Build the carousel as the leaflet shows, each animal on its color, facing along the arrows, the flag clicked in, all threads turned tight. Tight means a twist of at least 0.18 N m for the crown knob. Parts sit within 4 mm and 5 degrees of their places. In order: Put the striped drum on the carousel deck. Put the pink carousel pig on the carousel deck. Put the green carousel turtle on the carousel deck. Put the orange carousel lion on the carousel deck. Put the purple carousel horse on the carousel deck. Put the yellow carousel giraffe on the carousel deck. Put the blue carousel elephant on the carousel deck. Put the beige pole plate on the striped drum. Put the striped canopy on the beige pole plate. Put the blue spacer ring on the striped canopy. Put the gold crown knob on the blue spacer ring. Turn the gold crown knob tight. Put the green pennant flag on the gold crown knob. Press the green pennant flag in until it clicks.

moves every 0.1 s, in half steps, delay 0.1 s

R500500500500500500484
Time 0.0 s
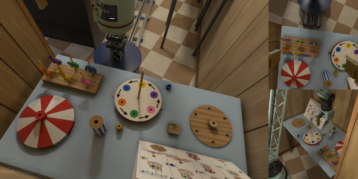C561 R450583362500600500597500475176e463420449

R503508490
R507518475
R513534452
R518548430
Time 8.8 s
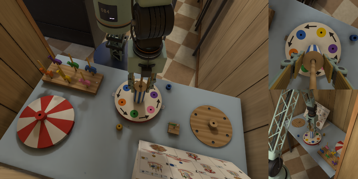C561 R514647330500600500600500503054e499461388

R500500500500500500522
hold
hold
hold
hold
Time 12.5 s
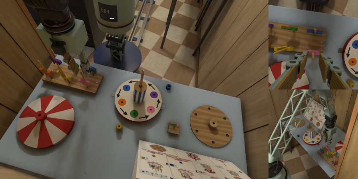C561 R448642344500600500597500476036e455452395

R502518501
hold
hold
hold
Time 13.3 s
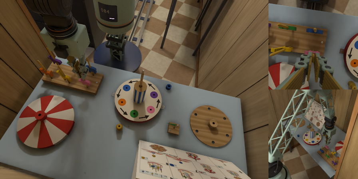C561 R448644344500600500597500476006e455453394

R502440497500512500500
R510436490501522498500
R530448472501534498500
R550470453501544498500
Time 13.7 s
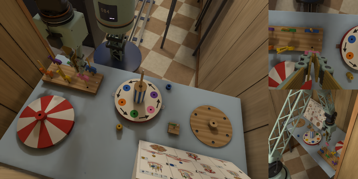C561 R449631342500600499593500464006e457446402

R571488434502554501500
R582496422500560500500
R589500417498564499500
R592500417497566498500
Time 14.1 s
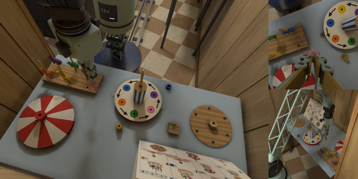C561 R465628327499600501570502428006e466448399

R590500419495564496500
R589500417495564496500
R594500424495566496500
R602500433497566498500
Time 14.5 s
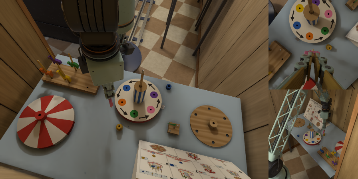C561 R488627308499600502520502402006e481458388

R606500459496564499500
R609500492496562499500
R608498522494562498500
R603498544495562496500
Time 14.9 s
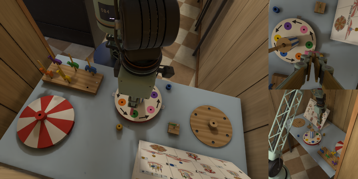C561 R511627304498600500471500404006e495460387

R593506553498560496500
R575520547500552497500
R551532535502540497500
R523540519502528497500
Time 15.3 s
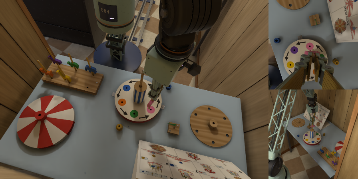C561 R527630314498600499439498421006e503458392

R506534505502518497500
R502518501
hold
hold
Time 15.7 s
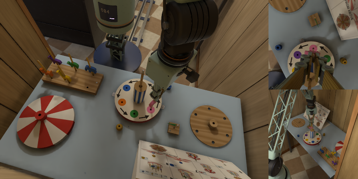C561 R529635315500600501430500428006e506462389

hold
R500504497
R500508497
R501512498
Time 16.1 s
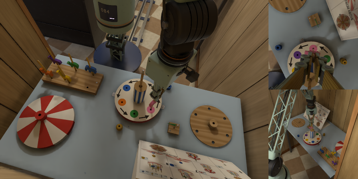C561 R529636315500600500430500428006e506462389

R500514500
R500518500
R500520500498500499500
R500520500
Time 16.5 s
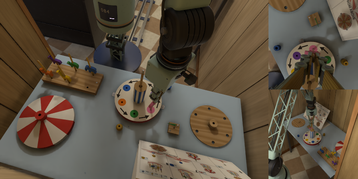C561 R529639315500600500430500428006e506464387

R500522503
R500522503
R502518501
hold
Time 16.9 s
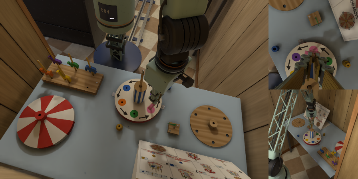C561 R529644315500600500430500428006e507466385

R500502500
hold
hold
R500500500500500500525
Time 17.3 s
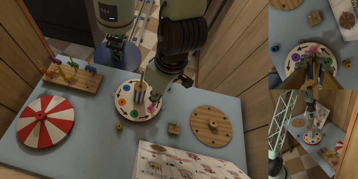C561 R529644315500600500430500428006e507467385

hold
hold
hold
hold
hold
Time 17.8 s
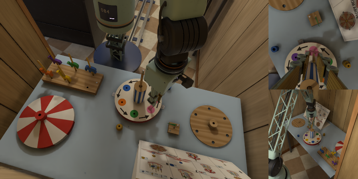C561 R529644315500600500430500428031e507467385

R500490500
R500470500
R500442500
R500414500
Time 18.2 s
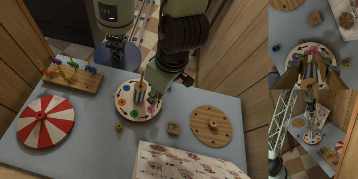C561 R529642315500600500430500428031e507465386

R498394503
R491382505
R474386513503496500500
R452400525504486501500
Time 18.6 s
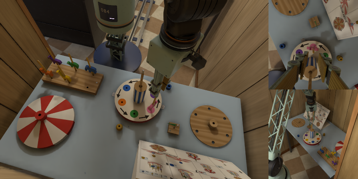C561 R528619316500600498430499428032e503453398

R426428538503470502504
R406462551502450501500
R393492558504438501500
R389514560503436502500
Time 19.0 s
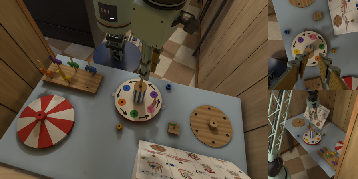C561 R513603324501600498449499414035e492440411

R391526556503436502500
R393528558503436502500
R394528556502438504500
R396528557502438504500
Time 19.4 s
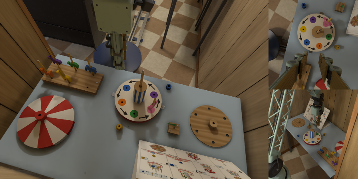C561 R487608338502600499502499400036e477435417

R397528556502440504500
R398528554502442504500
R400526556502440504500
R400526556503440505500
